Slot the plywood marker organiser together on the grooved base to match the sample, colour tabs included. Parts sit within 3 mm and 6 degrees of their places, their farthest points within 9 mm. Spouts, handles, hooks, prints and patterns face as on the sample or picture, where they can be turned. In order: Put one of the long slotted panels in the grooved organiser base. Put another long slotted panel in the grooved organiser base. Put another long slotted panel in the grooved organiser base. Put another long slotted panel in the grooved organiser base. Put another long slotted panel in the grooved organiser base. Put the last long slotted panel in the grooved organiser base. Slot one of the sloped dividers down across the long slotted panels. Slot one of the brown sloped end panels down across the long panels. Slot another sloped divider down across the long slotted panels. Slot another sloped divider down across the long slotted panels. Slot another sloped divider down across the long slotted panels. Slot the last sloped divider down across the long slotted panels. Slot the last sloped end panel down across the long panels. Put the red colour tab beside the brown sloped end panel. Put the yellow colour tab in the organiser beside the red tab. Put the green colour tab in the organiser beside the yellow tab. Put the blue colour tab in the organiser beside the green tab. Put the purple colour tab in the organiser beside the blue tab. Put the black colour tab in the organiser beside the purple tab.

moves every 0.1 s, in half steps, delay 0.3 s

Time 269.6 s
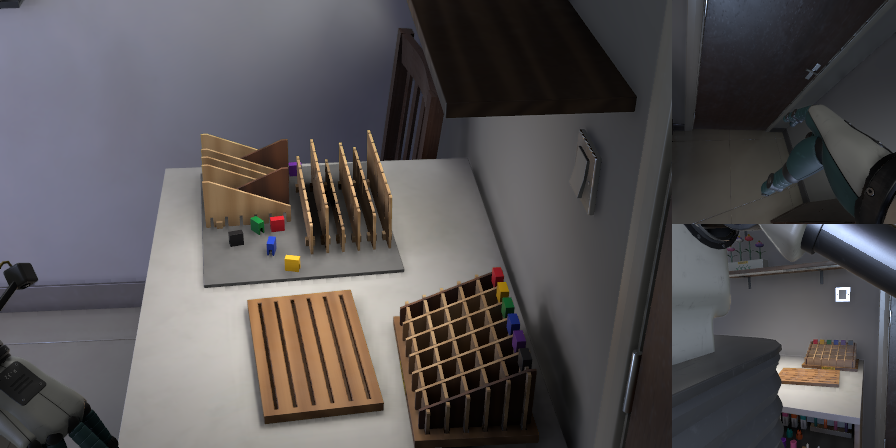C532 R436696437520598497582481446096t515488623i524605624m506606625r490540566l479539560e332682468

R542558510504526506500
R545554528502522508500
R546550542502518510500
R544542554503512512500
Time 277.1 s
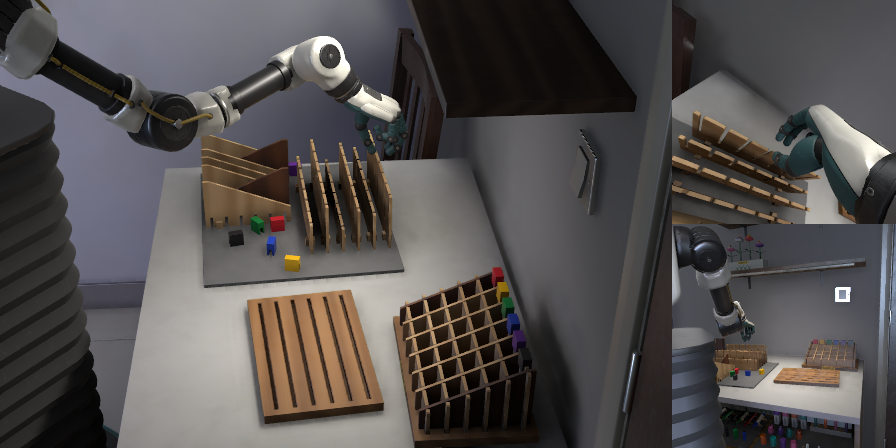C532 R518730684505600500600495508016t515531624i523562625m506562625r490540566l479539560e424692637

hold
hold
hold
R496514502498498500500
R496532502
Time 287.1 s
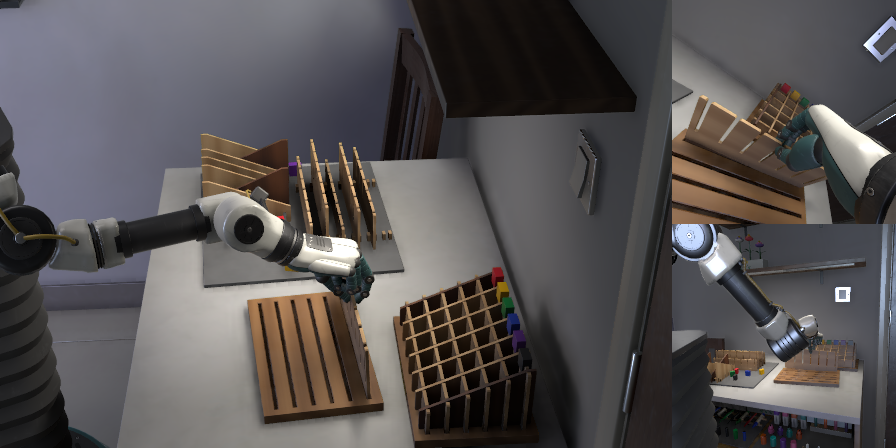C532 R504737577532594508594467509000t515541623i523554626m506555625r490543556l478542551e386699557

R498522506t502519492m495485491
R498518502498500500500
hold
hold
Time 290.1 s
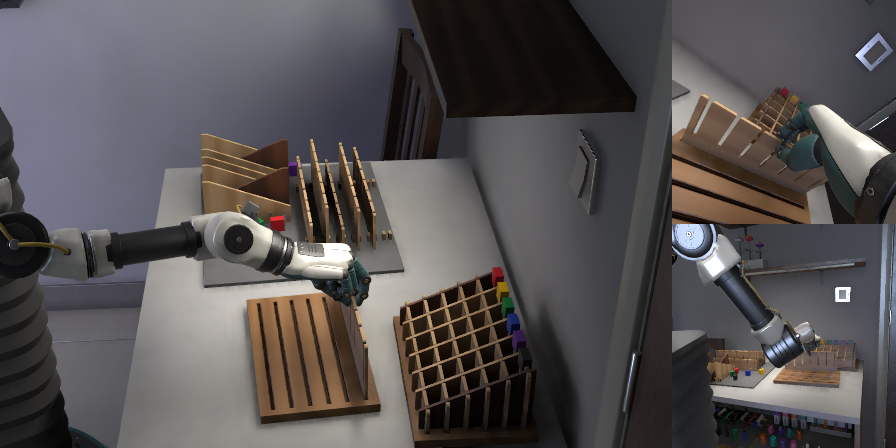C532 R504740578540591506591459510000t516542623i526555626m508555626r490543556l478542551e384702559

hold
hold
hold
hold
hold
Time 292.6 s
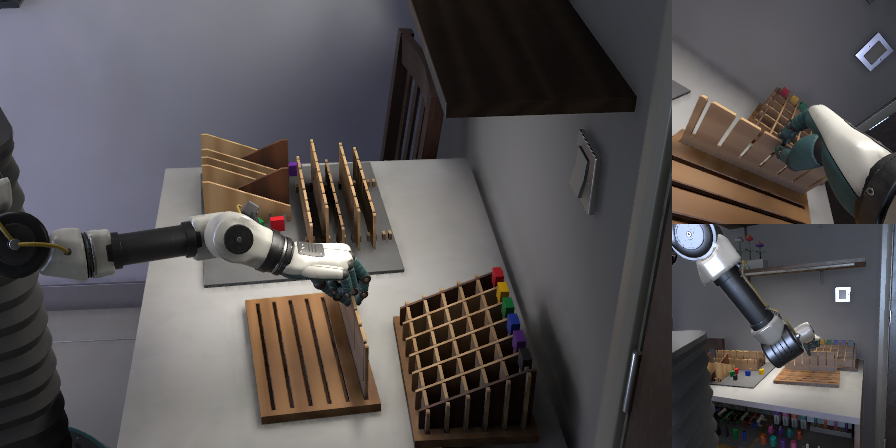C532 R504740578540591506591460510000t516541623i522554626m510555625r490543556l478542551e384702559

hold
hold
hold
hold
hold
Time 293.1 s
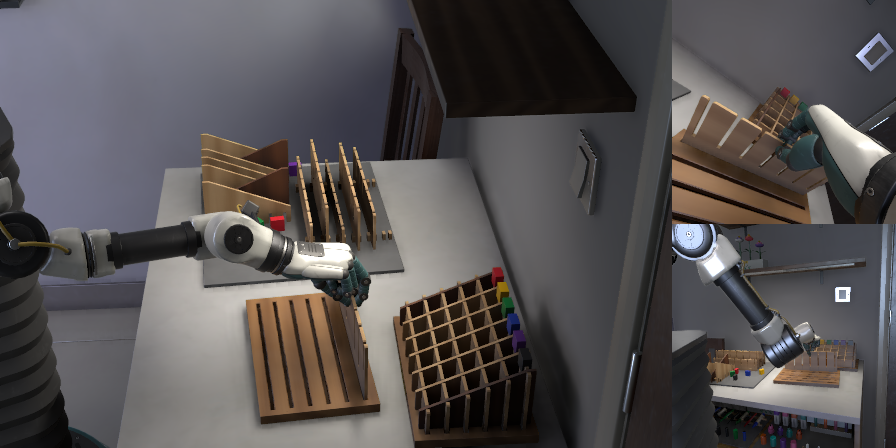C532 R504740578540591506591459510000t515541623i522554626m505555625r490543556l478542551e384702559

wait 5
Rt503515494i498483492m500483489
hold
hold
Ri496485493
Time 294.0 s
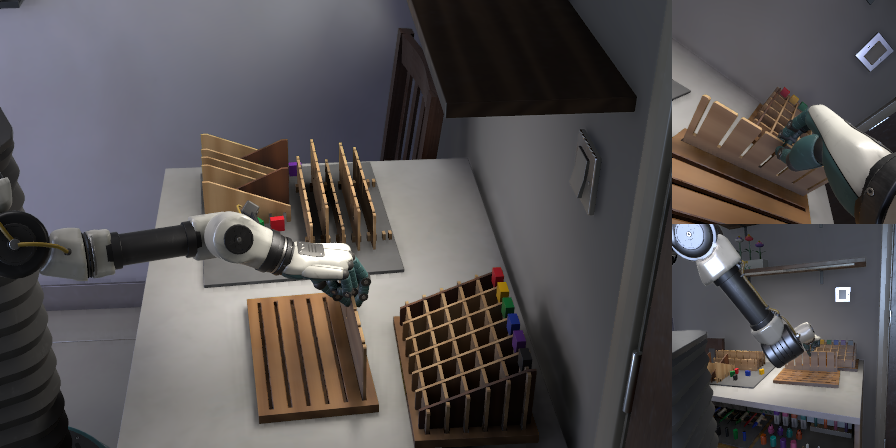C532 R504740578540591506591460510000t515541623i523554626m505555625r490543556l478542551e384702559

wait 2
Rt502515495m499484491
R496512500500502504500t501507498i497493497m500492496
R494510500t500499500i500501500m501500500
R494510500498500504500t500498500i500502500m500502500
R496506500t500496500i501504500m499504500
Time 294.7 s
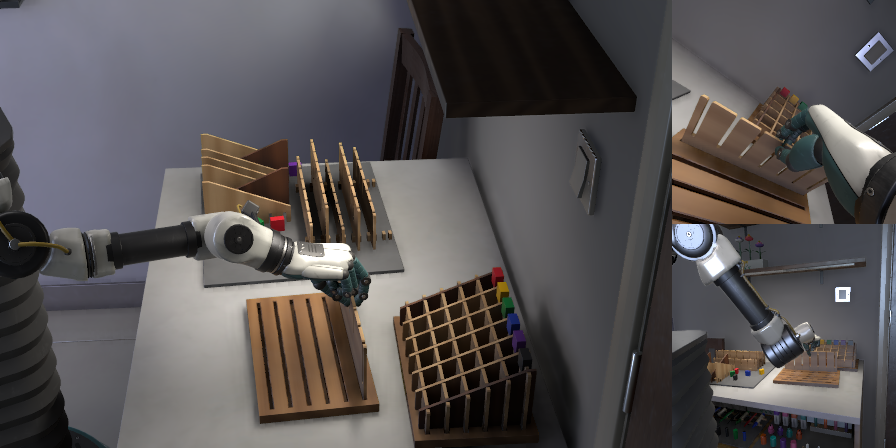C532 R504740578540592506591460510000t515541623i526554625m506555625r490543556l478542551e384702559

Rt500494500i501508500m499506499r500499502l500499502
R496490504t500492501i499507500r500499504l501498503
R494470510500502502500t500495501i498504500m500503500r501497505l501497504
R495450520500506506500r500499506l501499505
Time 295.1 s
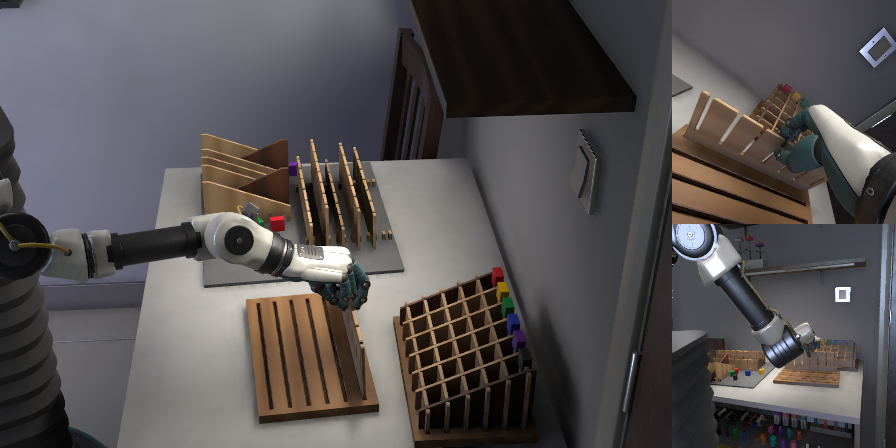C532 R503742578538593505592462510006t515537623i526557626m506558625r490543556l478542551e383702559

R494450548499514512500i499499500r500500504
R489464577497522520500r500500504
R486476595499526526500r500500502l500500502
R486482597499528526500r500500502
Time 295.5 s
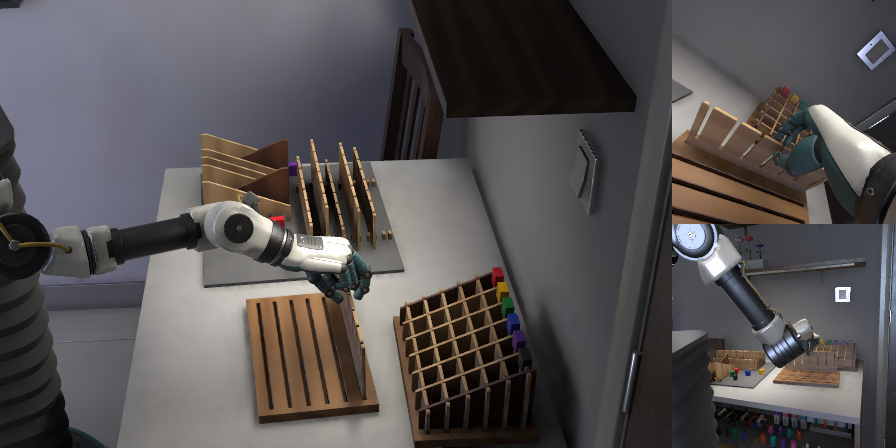C532 R502735580535594504593465507017t515531624i524563626m506562625r490540562l479539557e385702561

R488488593501526526500r500500501
R488488589501526526500
R489488575501522522500
R490490556503516516500
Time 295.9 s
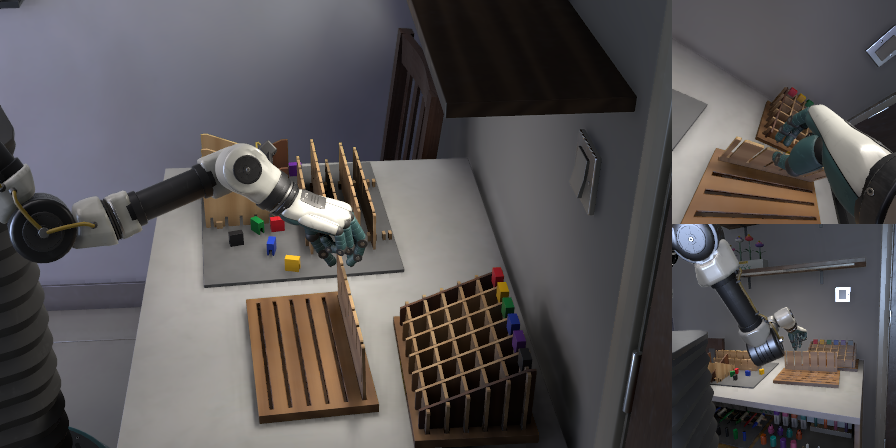C532 R499731599518598498598481489016t515531624i524562626m506562625r490541565l478539559e391704585

R493492530502510508500
R494494510
hold
hold
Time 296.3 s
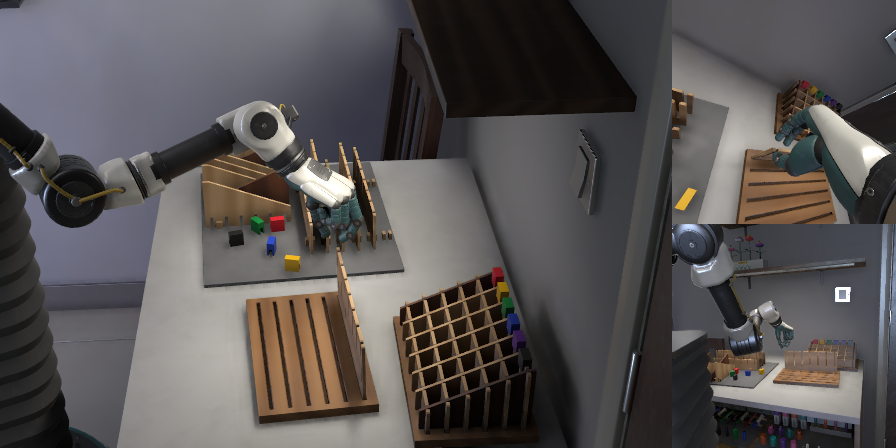C532 R497730613504600499597496474016t515531624i524562626m506562625r490540566l478539559e396701600

B500500501
B501501509
B502503524
B502505541
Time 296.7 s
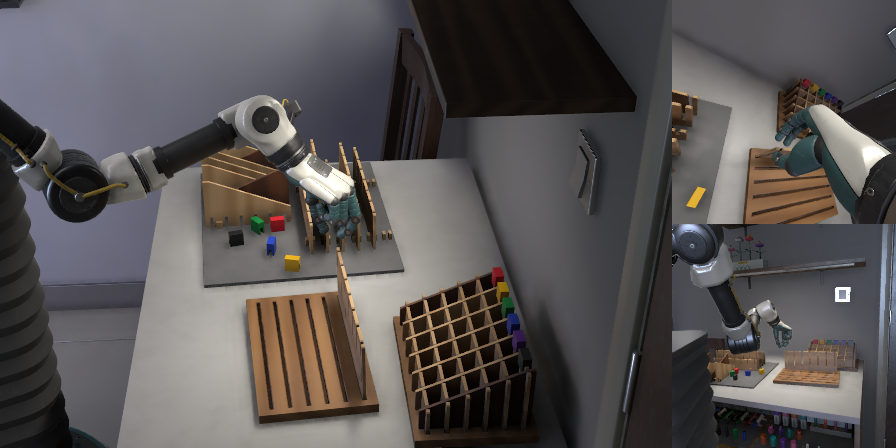C532 R497730613504600499596496474016t515531624i524562626m506562625r490540566l478539559e396701600

B503507556
B503508564
R498496502 B503509568
B503509565
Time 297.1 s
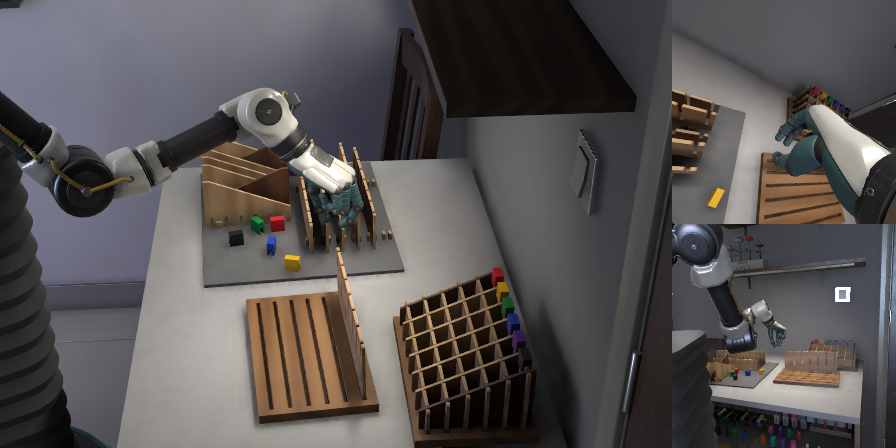C532 R498730630504600499598496482016t515531624i524562626m506562625r490540566l478539559e398701610

B503508559
B503506546
B502504531
B501501514
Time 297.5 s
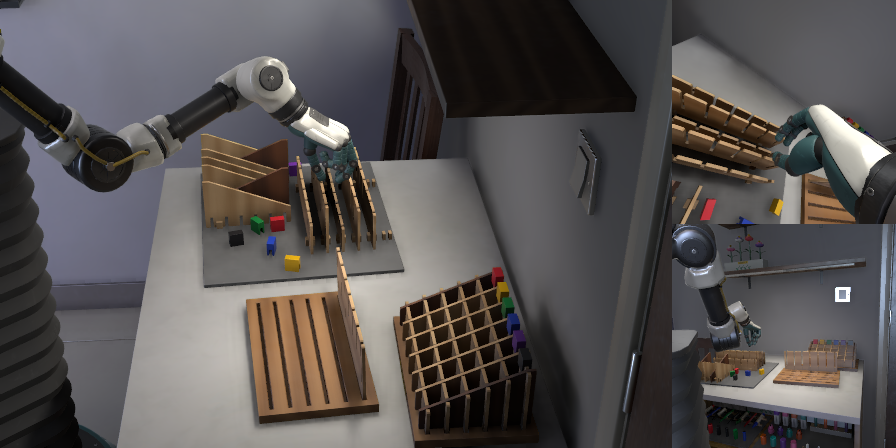C532 R493730668504600500600496501016t515531624i524562626m506562625r490540566l478539559e400701628

hold
hold
hold
hold
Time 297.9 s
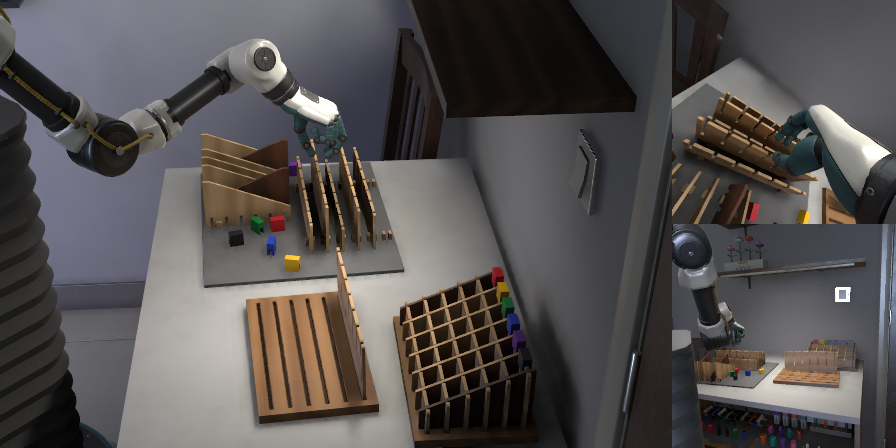C532 R490730682504600500600496509016t515531624i524562626m506562625r490540566l478539559e400701633

hold
R496506500
R494514496500500498500
R494512496
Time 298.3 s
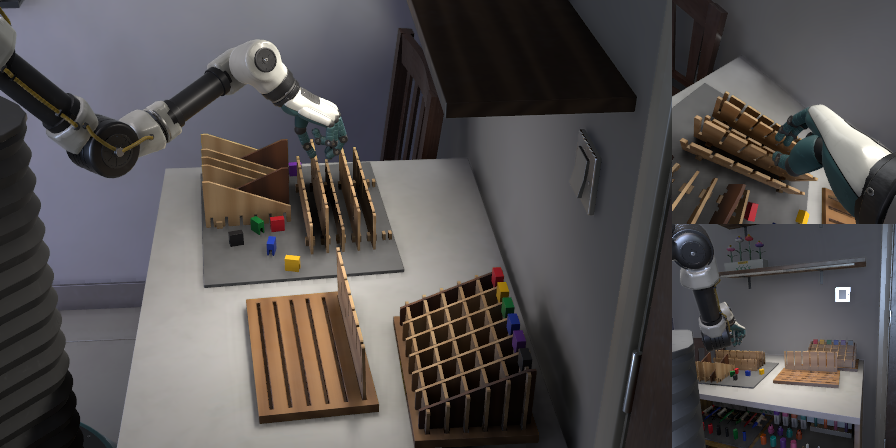C532 R490730681504600500600496509016t515531624i524562626m506562625r490540566l478539559e400701634

hold
hold
hold
hold
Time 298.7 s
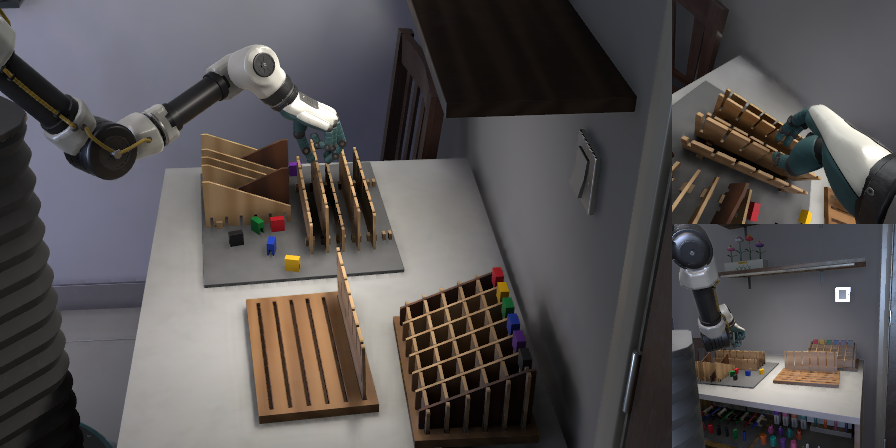C532 R490732681505600500599495509016t515531624i524562626m506562625r490540566l478539559e399702633

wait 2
R496516498
R496534498
R496538500
R498528500
R498514500
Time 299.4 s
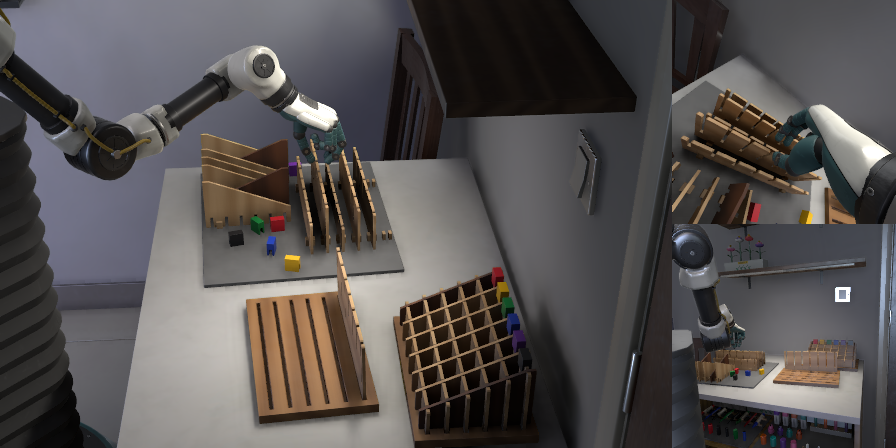C532 R489735681505600500600495509016t515531624i524562626m506562625r490540566l478539559e398702632

hold
hold
R496496500
hold
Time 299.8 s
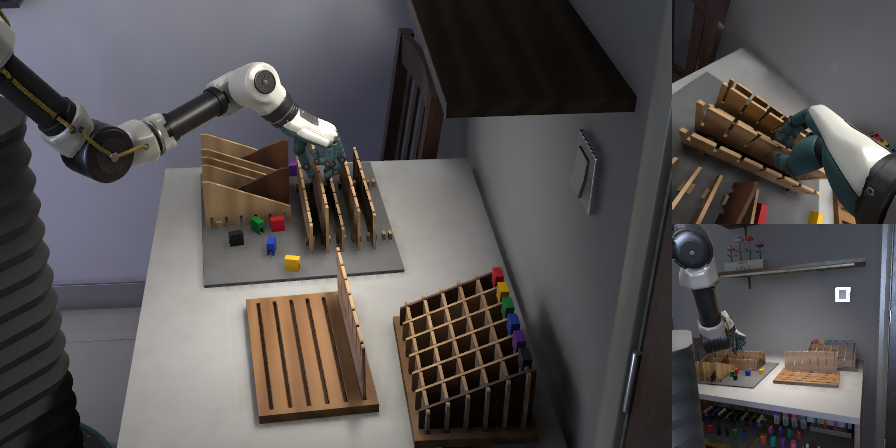C532 R489741681505600500599495509016t515531624i524562626m506562625r490540566l478539559e398703632

Rt500505500i500494500m501495500
R498498500
Ri500494500m500495500
R498498500t500504500i500493500m500495500
R498498500t499504500i500494500m500495500
R496500500t499504500m500495500
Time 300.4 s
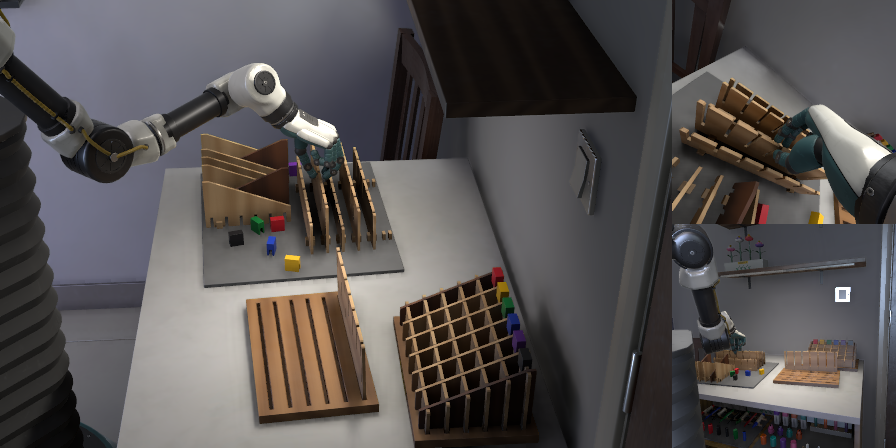C532 R489741681505600500599495509007t516536624i524556626m507558625r490540566l478539559e397703632

Rt500503499i499496498m500499499
R496500498t501510497i498494498m499497498r500500499l501500499
R498500498t502516494i497492497m499495497r500500497l501500497
Rt502518493i497490496m499493496
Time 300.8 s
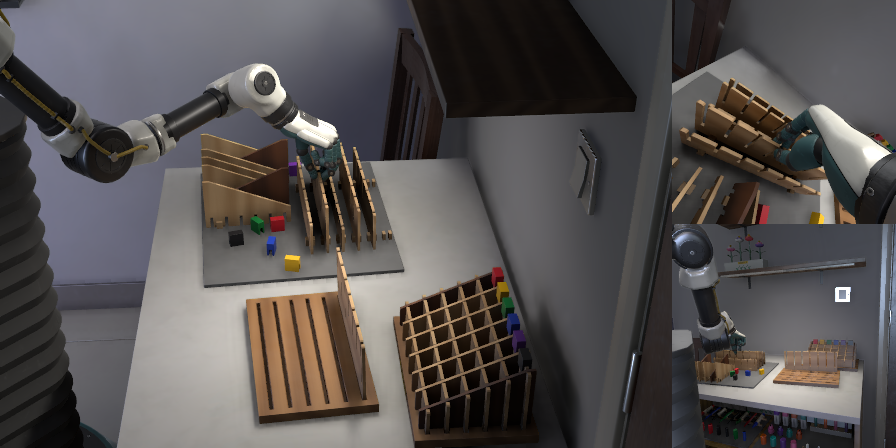C532 R489741681505600500599495509002t515537625i525552626m507554626r490540566l478539559e397703632

R498490500t502518493i497489495m500492496r500500497
R498478500i497489496r500500497l501500498
R498458500500498498500l501501498
R498438498m499493497r500500497l500500498
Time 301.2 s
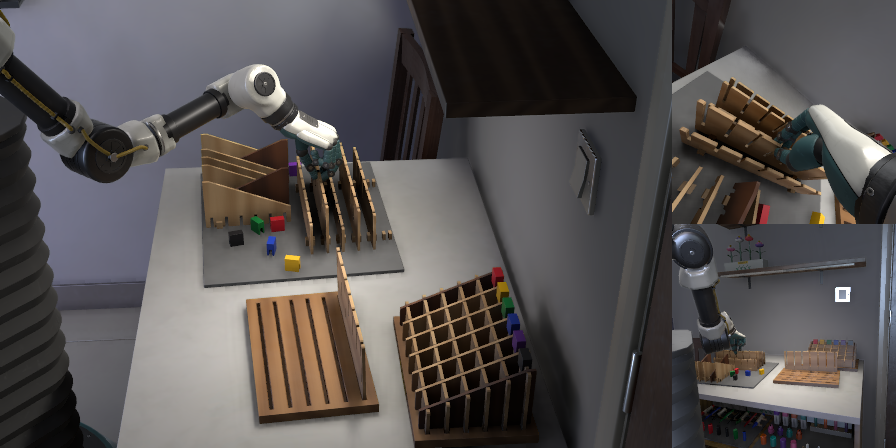C532 R489741681505600500600495509000t515538624i524552626m506554625r490540563l479539556e397703632

R502420496502492498500l500500498
R510406490502484498500r500501497l500500498
R517404483502476496500
R523416479504470496500
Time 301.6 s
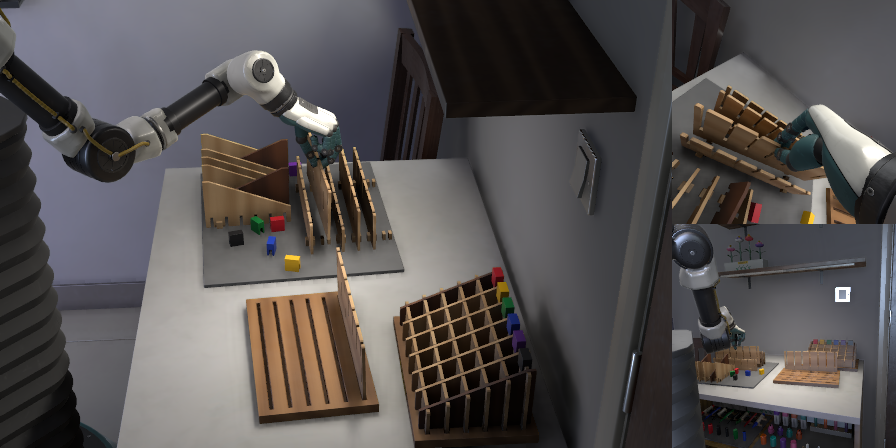C532 R490730681506600501599494511000t515538624i523552626m507554625r490540560l479540554e399702632

R527434475504468496500t503517494m499492496r499501498l500501499
R529448473504466496500
R527460475506464496500
R525464477506464496500i498490496r500501499l500501499
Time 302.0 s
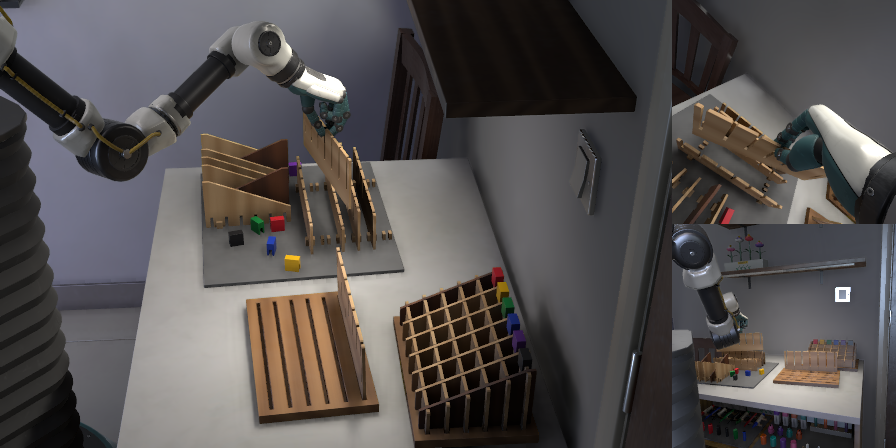C532 R495714677508600504595491531000t514538624i523552626m507554625r490541557l479540552e408698624

R523468477506468496500
R517472483504476496500
R509480488504484498500
R504488496
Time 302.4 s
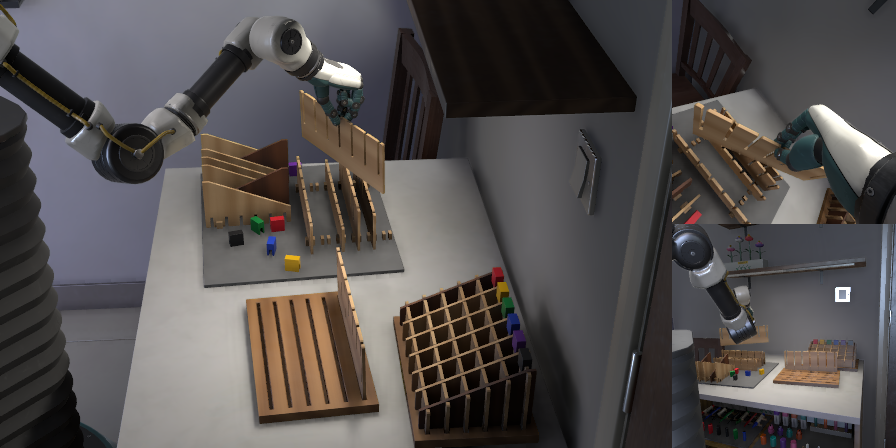C532 R501707672509599510584487553000t515538624i524552626m507554625r490542556l478542551e416693612

hold
hold
hold
B500500497
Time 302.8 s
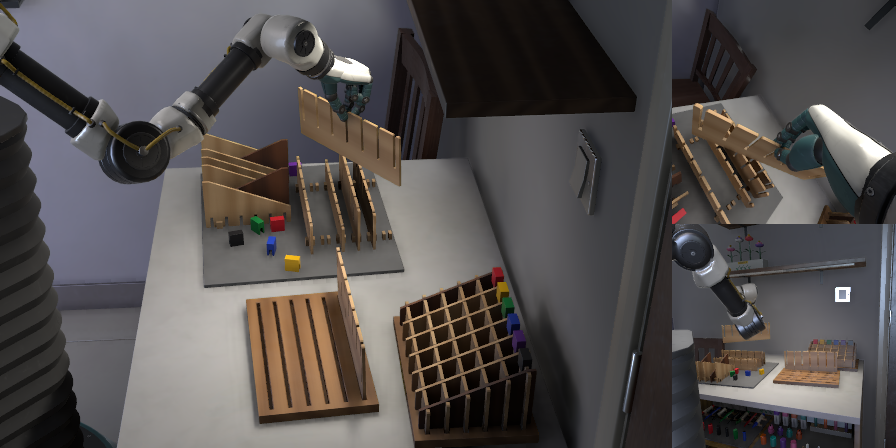C532 R503705670510599512579485559000t515538624i524552626m507554625r490542556l478542551e418691609

B500500487
B500500472
B500500457
B500501446
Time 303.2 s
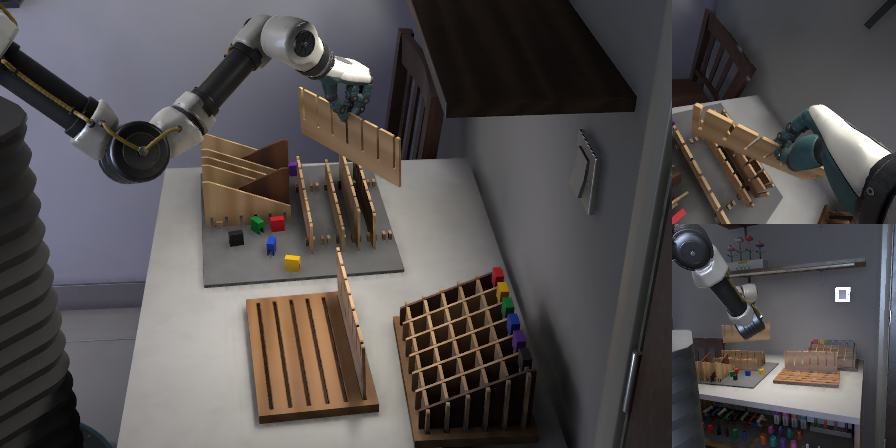C532 R504705668510599512580485558000t515538624i524552626m507554625r490542556l478542551e418691607

B499501437
B499501429
B500500425
Rt504518493r500501500 B500500425
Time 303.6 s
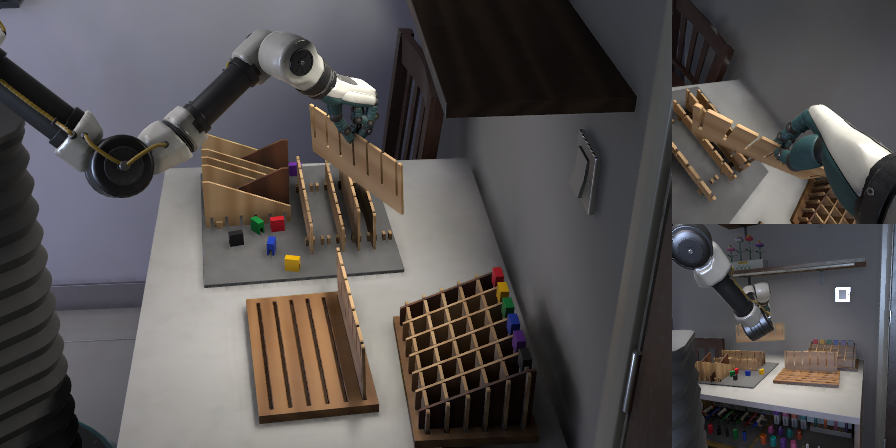C532 R506705640511599510588485545000t515538624i524552626m507554625r490542556l478542551e412691593

B500500429
B499501436
B500501444
B500501457
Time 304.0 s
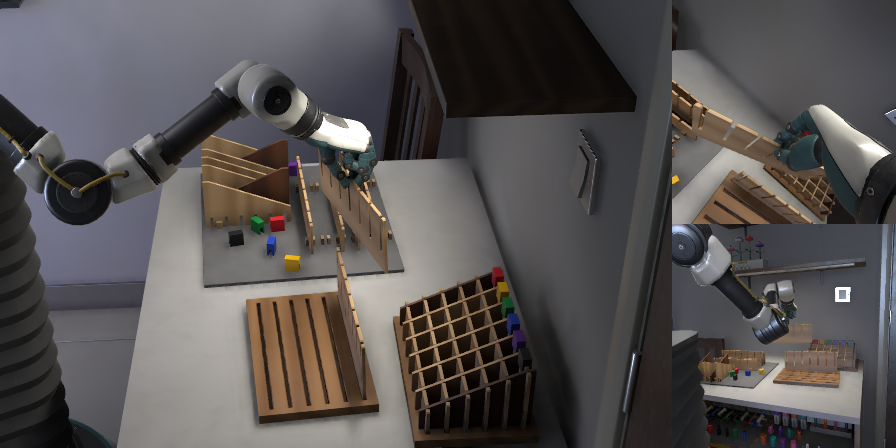C532 R503705600513599508596485525000t515538624i524552626m507554625r490543556l478542551e401691575

B500500469
B499500485
hold
hold
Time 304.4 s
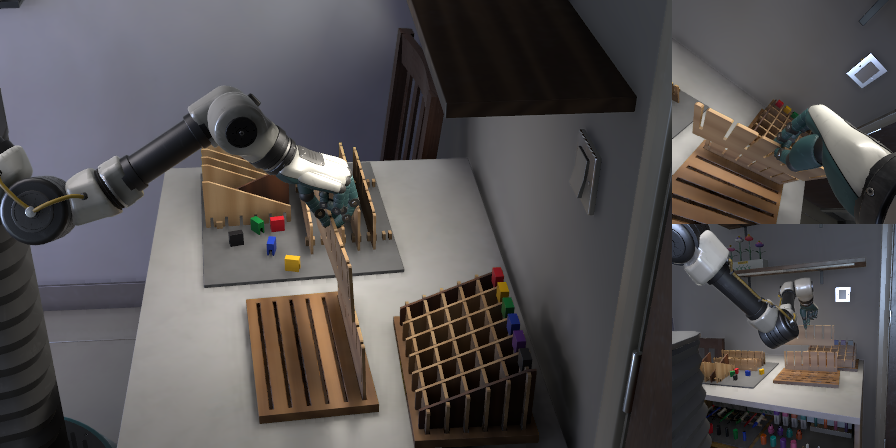C532 R496704577514599506598485511000t515538624i524552626m507554625r490543556l478542551e392691565

hold
hold
hold
hold
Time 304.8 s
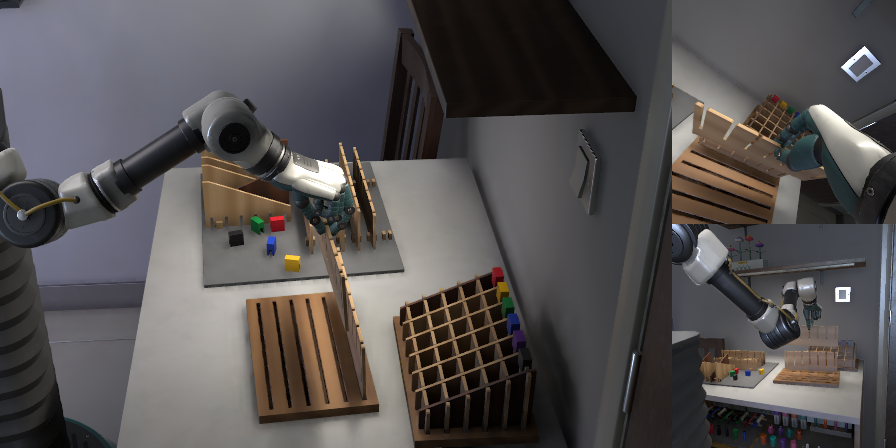C532 R495705575514599506598485511000t515538624i524552626m507554625r490543556l478542551e391691564

R498520502502504496500
R500546504504506494500
R500576506504504496500
R500588504502502496500
R498596502
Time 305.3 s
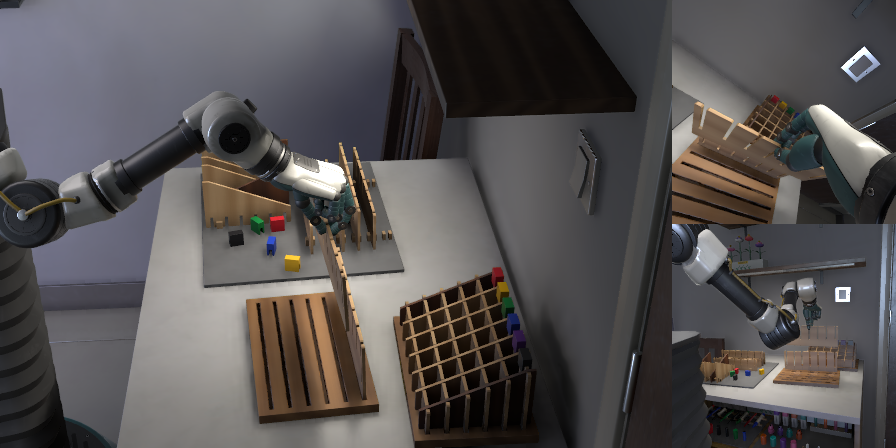C532 R496708575516599506598484509000t515538624i524552626m507554625r490543556l478542551e389693565

R498588500
R498570502
R496546502
R496520502
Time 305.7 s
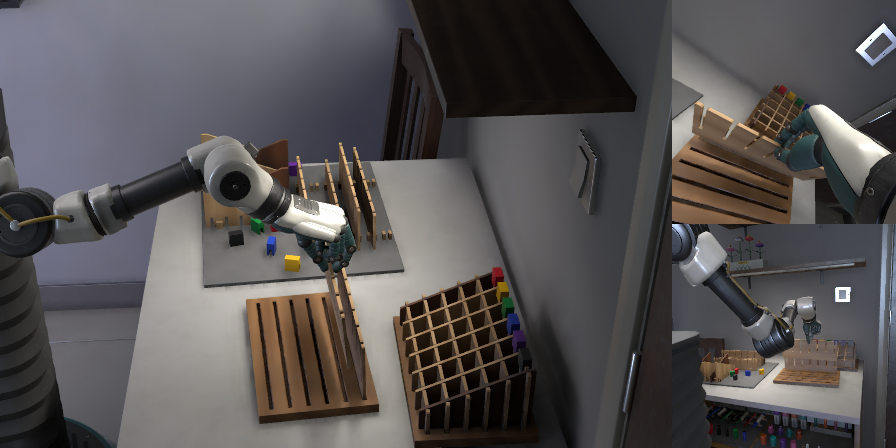C532 R496727576518598507598482507000t515538624i524552626m507554625r490543556l478542551e385698568

hold
hold
hold
hold
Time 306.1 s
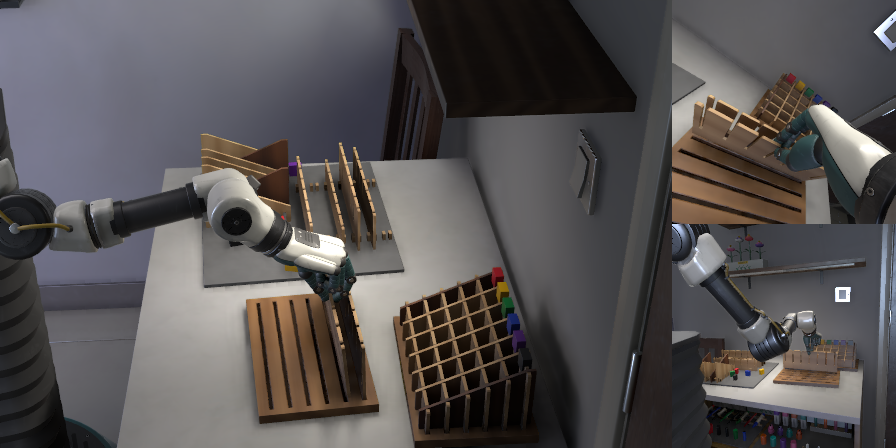C532 R496736576518598507598481507000t515538624i524552626m507554625r490543556l478542551e384699570

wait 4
R498494500
hold
R496494500
hold
hold
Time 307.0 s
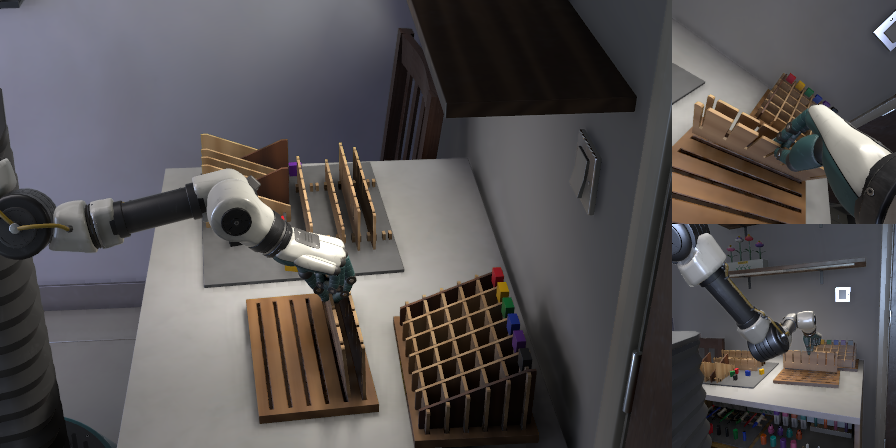C532 R496736576518598507598481507000t515538624i524552626m507554625r490543556l478542551e384699570

R494496502498502500500
R490498502
hold
hold
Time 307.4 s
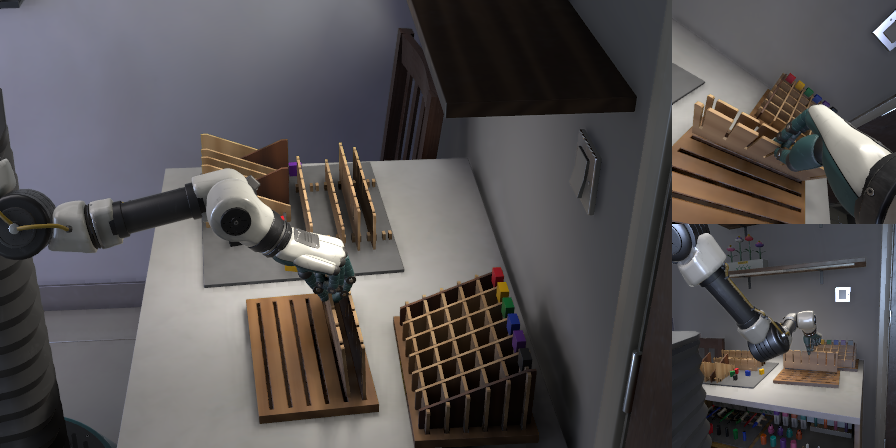C532 R496736576518598507598482507000t515538624i524552626m507554625r490543556l478542551e383700570

hold
hold
hold
hold
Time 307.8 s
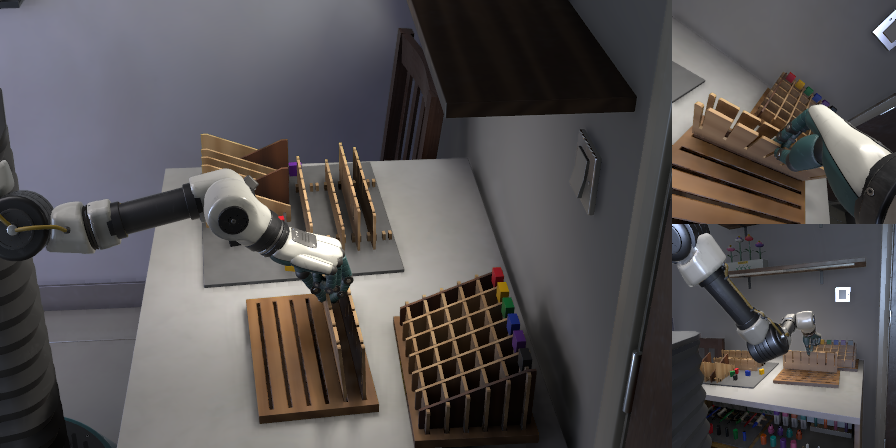C532 R495736576518598506598482507000t515538624i524552626m507554625r490543556l478542551e383700570

hold
R498500502500502500500
R498506502
R498506502
R496504502t504518493i498491496
R496502502
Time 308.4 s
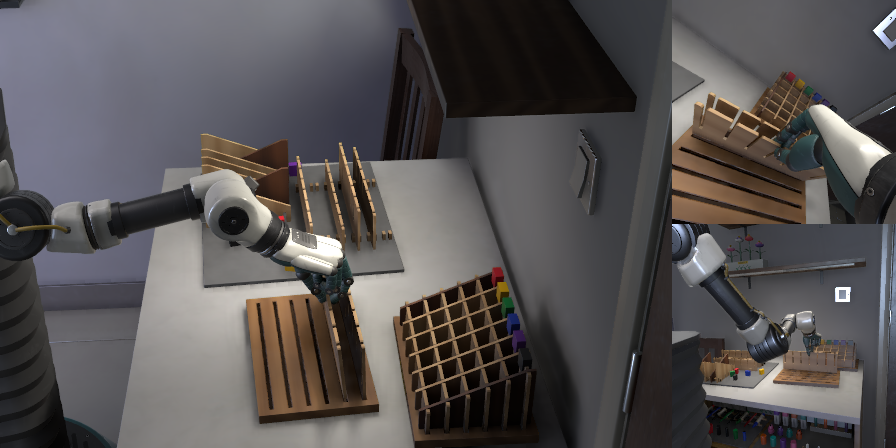C532 R495737576518598506598482506000t515538624i524552626m507554625r490543556l478542551e383700570

hold
R498500502
hold
hold
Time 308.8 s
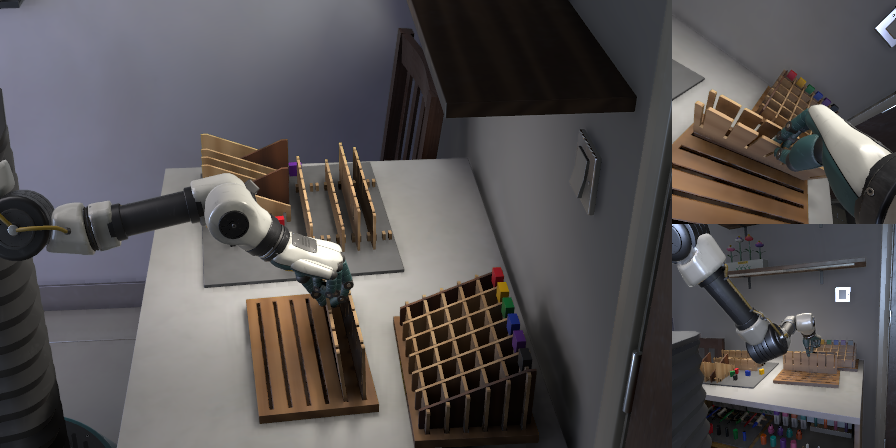C532 R495739576518598506598482506000t515539624i525552626m507554625r490543556l478542551e383700571

hold
hold
R498498496504498500500t504521491i497489496m499491495
R500500492508498500500t505525489i496487495m499489494
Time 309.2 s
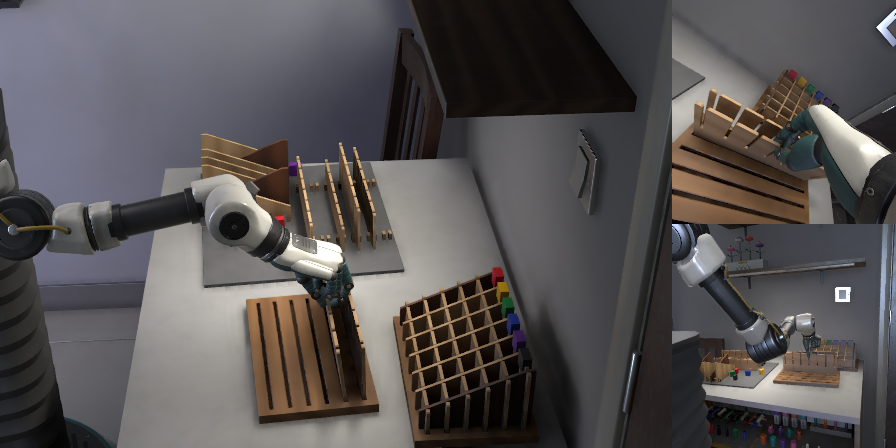C532 R495739576518598506598482506000t515539624i525552626m507554625r490543556l478542551e383700571

R500504492506500496500m499488494
R500508492504500492500
R498512492502500490500
R496516492501502488500
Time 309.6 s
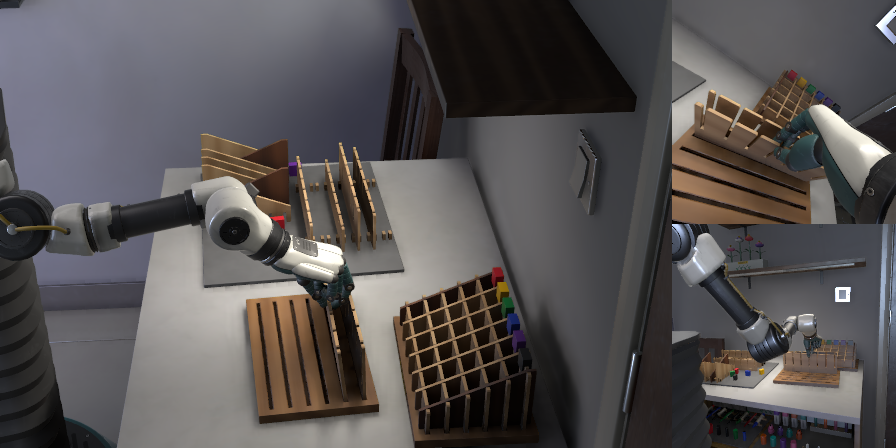C532 R496739576519598510598480506000t517539624i526552626m507553625r490543556l478542551e383700569

R494520496497502486500
R494524500495502484500t502524489i495486494m497487493
R494526502495502484500
R496520508495500482500
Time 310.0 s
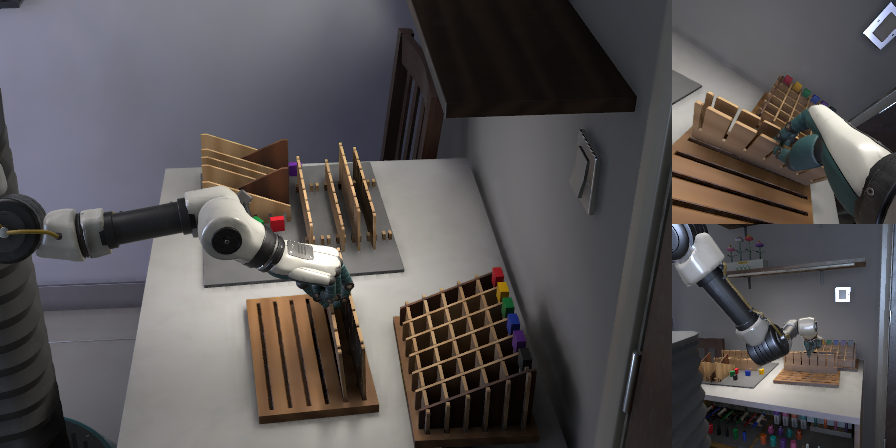C532 R496740575529595511595470505000t518540624i526553626m509554625r490543556l478542551e379702568

R494524508494500490500
R496528508
hold
Rt500524490i493485494m496488494
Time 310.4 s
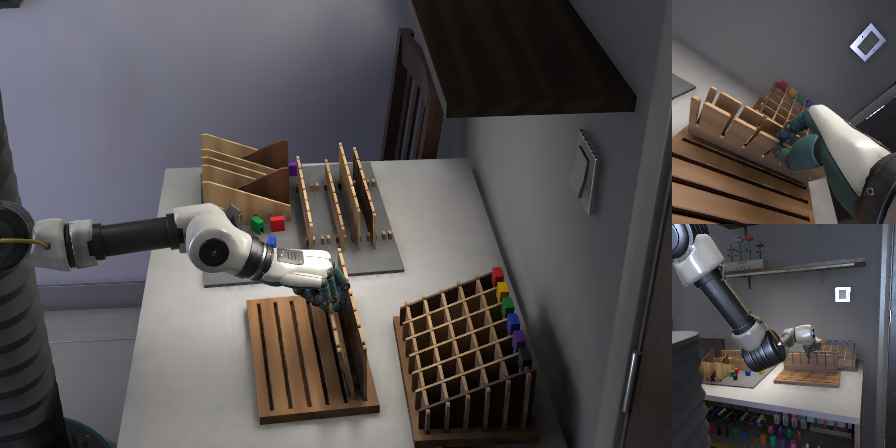C532 R495741575540591507591460507000t519540624i527553626m509554625r490543556l478542551e375704569

hold
hold
Rt504522490i497483493
hold
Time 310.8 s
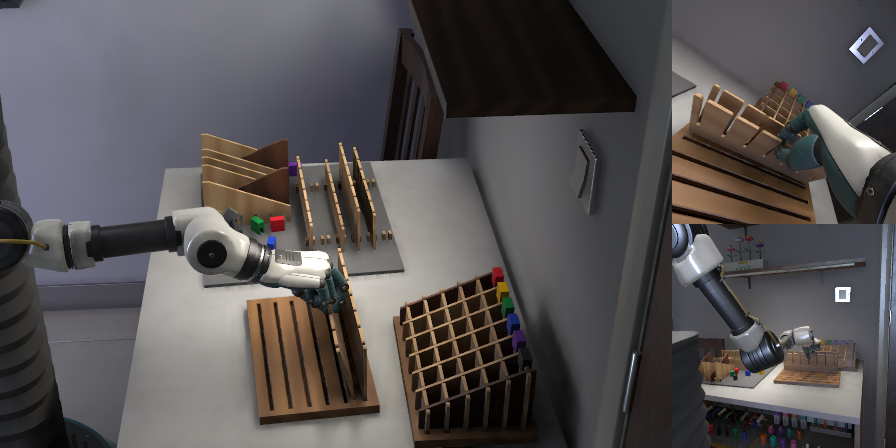C532 R495742576540591507591459507000t516540623i522554627m508555625r490543556l478542551e375705570

hold
Rt504522490i501482493m498486493
hold
hold
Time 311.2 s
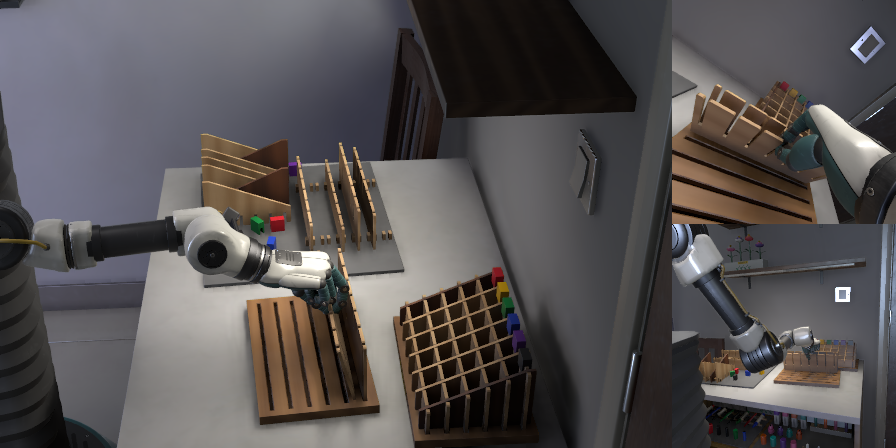C532 R495742576540591507591459507000t515541623i518553626m507555625r490543556l478542551e375705570

R500504502t504521491i502484493m498489494
R500490502498502504500t504520492i503486494m498490495
R502480502498502506500t503519493i502487495
R502470502498500508500i500489496m499491496
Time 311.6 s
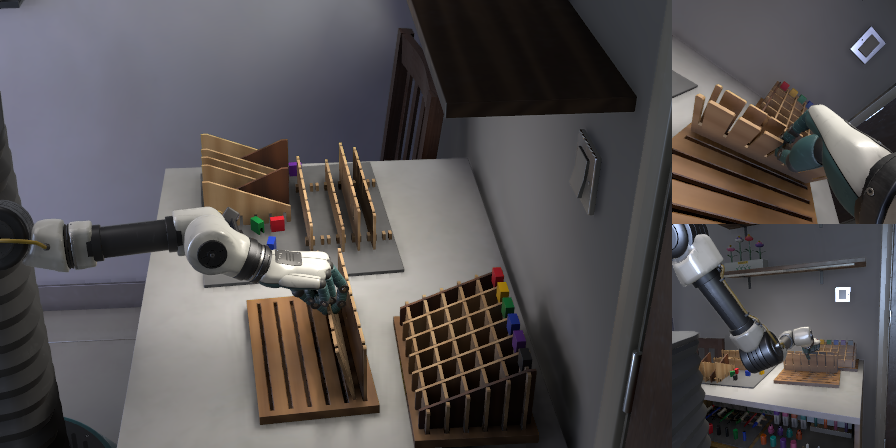C532 R495742576539592507591460507000t515539624i518552626m507553625r490543556l478542551e375705570

R498470502498498510500t499518493i498491497
R496476502499498512500i499490496m500492496
R496482500501498512500
R500482500499498512500i498491497
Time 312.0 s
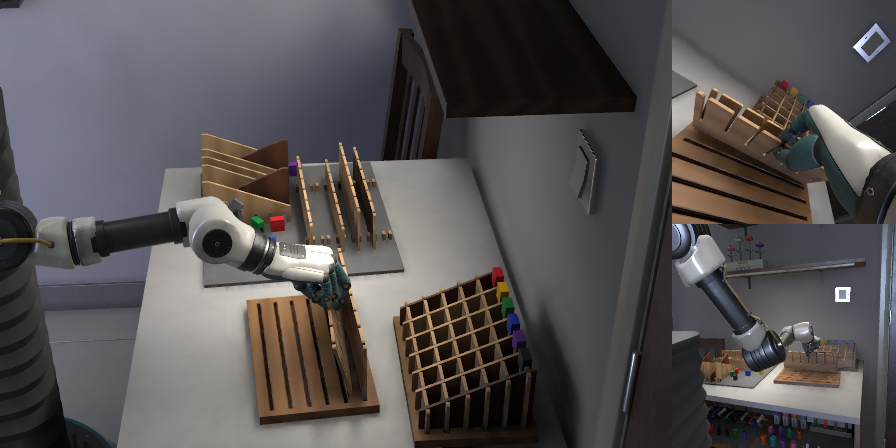C532 R496739576534594506594466507000t517539624i523553626m506554625r490543556l478542551e376704569

R500484500499498512500
R498486500499500512500
R498486500499500512500t499517494
R498486500499498512500
